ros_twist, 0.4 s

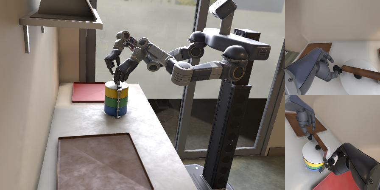R 618 -172 224, -13 23 -97, 86 51 1, 11, tips 16 29 124, 15 65 125, 7 45 63, -10 43 56, -22 42 51. L 620 2 227, 15 -20 -97, -81 -59 0, 19, tips 15 -23 124, 15 -70 125, 6 -43 74, -10 -40 66, -22 -39 60. Base. Camera 888 1340 706, -27 -89 -37, -96 26 9

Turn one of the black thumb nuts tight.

right_twist: {linear: {x: -0.004, y: 0.006, z: -0.010}, angular: {x: -0.01, y: 0.00, z: 0.09}}
right_gripper: {position: 0.000}
right_thumb: {thumb_x: 0.000, thumb_y: 0.000, thumb_z: 0.000}
right_index: {index_x: 0.000, index_y: 0.000, index_z: 0.000}
right_middle: {middle_x: 0.000, middle_y: 0.000, middle_z: 0.000}
right_ring: {ring_x: 0.000, ring_y: 0.000, ring_z: 0.000}
right_little: {little_x: 0.000, little_y: 0.000, little_z: 0.000}
left_twist: {linear: {x: 0.000, y: 0.000, z: 0.000}, angular: {x: 0.00, y: 0.00, z: 0.00}}
left_gripper: {position: 0.019}
left_thumb: {thumb_x: 0.000, thumb_y: 0.000, thumb_z: 0.000}
left_index: {index_x: 0.000, index_y: 0.000, index_z: 0.000}
left_middle: {middle_x: 0.000, middle_y: 0.000, middle_z: 0.000}
left_ring: {ring_x: 0.000, ring_y: 0.000, ring_z: 0.000}
left_little: {little_x: 0.000, little_y: 0.000, little_z: 0.000}
cmd_vel: {linear: {x: 0.000, y: 0.000}, angular: {z: 0.000}}
